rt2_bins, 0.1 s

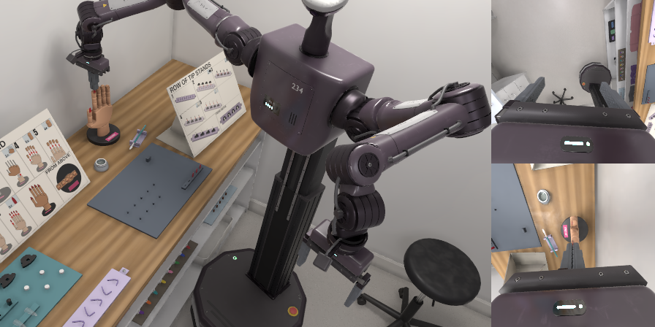R 304 -696 1098, 0 0 -100, 30 -95 0, 1. L 472 411 1325, 0 0 -100, 0 -100 0, 110. Base. Camera 1032 569 2064, -60 -44 -66, -69 71 15

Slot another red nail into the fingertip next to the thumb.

0 128 128 126 128 128 128 255 128 128 128 128 128 128 0 128 128 128
